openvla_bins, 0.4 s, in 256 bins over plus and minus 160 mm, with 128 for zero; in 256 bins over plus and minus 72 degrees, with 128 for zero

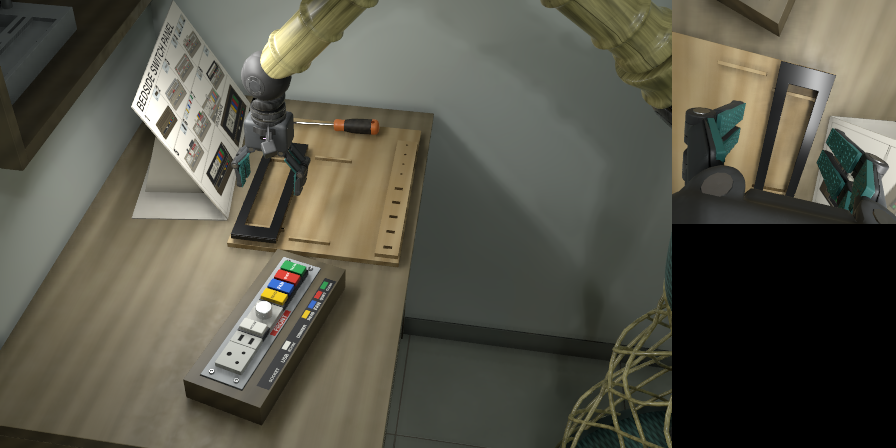R -122 -82 1604, -1 76 65, -97 -15 17, 99. Base. Camera 1868, 0 -76 -65

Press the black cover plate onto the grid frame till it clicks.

128 85 178 128 124 125 226 128 128 128
